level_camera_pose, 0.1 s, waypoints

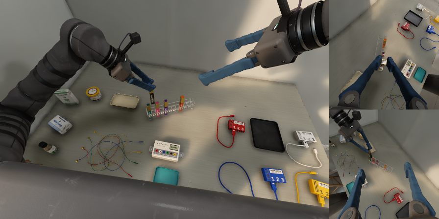R 144 235 313, -44 73 52, 60 -19 78, 124. L -57 391 379, 58 80 16, 28 0 -96, 15. Camera 635, 0 83 56, 100 0 0
R536559328456573552560481578124 L486598345558580516528500404015

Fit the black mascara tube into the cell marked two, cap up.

L486609345558580517528500404012
